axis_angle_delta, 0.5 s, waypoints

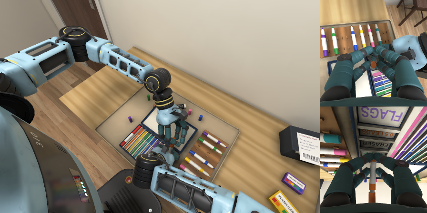R 350 -52 828, 49 15 -86, -29 96 0, 0, tips 19 -7 130, 19 7 130, -19 11 131, -19 -14 131. L 388 -56 921, -18 -60 -78, -98 7 17, 2, tips 19 9 131, 19 -9 130, -19 -14 131, -19 14 131. Base. Camera 225 -176 1431, 35 43 -83, 75 -67 -3

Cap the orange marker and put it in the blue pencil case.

right position: 0.0 0.0 0.0; rotation: -0.65 0.70 -0.31 0.1; thumb: 0.0 0.2 -0.1; index: 0.0 -0.3 -0.2; middle: 0.0 -0.5 -0.2; ring: 0.0 0.5 -0.2
left position: 0.3 0.1 1.6; rotation: -0.68 -0.73 0.03 0.6; gripper: 1.5; thumb: 0.0 0.6 0.1; index: 0.0 -0.7 0.1; middle: 0.0 -0.2 0.0; ring: 0.0 0.2 0.0
base: -0.1 0.0 0.0
